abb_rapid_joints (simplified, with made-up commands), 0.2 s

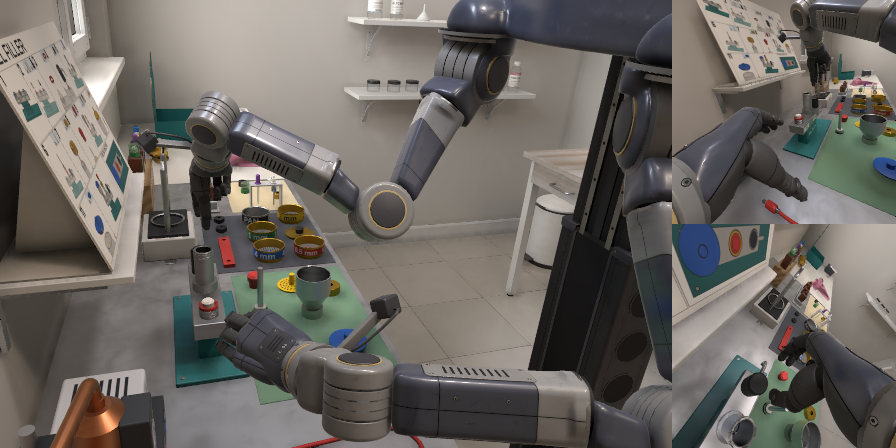R joints -25 48 41 77 -67 -97 60, 539 -321 221, 0 1 -100, 2 -100 -1, 45, tips 15 17 124, 24 77 125, 6 77 125, -10 40 66, -22 39 59. L joints 60 37 -83 83 104 -53 -43, 471 46 175, -13 -66 -74, -67 61 -42, 96, tips 15 12 123, 21 -106 124, 4 -106 125, -12 -107 122, -28 -104 102. Torso joints 648. Base. Camera 582 624 619, -28 -87 -40, -96 29 5
T_ROB_R: MoveAbsJ [-24.7,48.4,41.2,76.8,-66.7,-97.0,59.7], v10, fine, tool0;
T_ROB_R: g_MoveTo 44.8;
T_ROB_R: Set_thumb [14.5,16.9,124.3];
T_ROB_R: Set_index [24.0,76.6,125.0];
T_ROB_R: Set_middle [6.1,76.9,124.7];
T_ROB_R: Set_ring [-9.7,40.4,65.6];
T_ROB_R: Set_little [-21.7,39.3,59.1];
T_ROB_L: MoveAbsJ [59.6,37.5,-83.5,82.8,103.8,-52.6,-43.2], v10, fine, tool0;
T_ROB_L: g_MoveTo 96.0;
T_ROB_L: Set_thumb [15.1,12.0,123.1];
T_ROB_L: Set_index [21.1,-105.7,124.2];
T_ROB_L: Set_middle [4.0,-106.2,125.3];
T_ROB_L: Set_ring [-12.5,-106.9,121.5];
T_ROB_L: Set_little [-28.1,-104.4,102.2];
Set_torso [647.9];
Set_base [0.0,0.0,0.0];

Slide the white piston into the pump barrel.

T_ROB_R: MoveAbsJ [-26.1,42.2,42.1,85.5,-60.5,-93.4,49.4], v200, fine, tool0;
T_ROB_R: g_MoveTo 45.1;
T_ROB_R: Set_thumb [14.1,16.9,124.0];
T_ROB_R: Set_index [23.8,77.0,125.1];
T_ROB_R: Set_middle [6.2,76.7,124.7];
T_ROB_R: Set_ring [-9.7,40.5,65.4];
T_ROB_R: Set_little [-21.4,39.2,58.9];
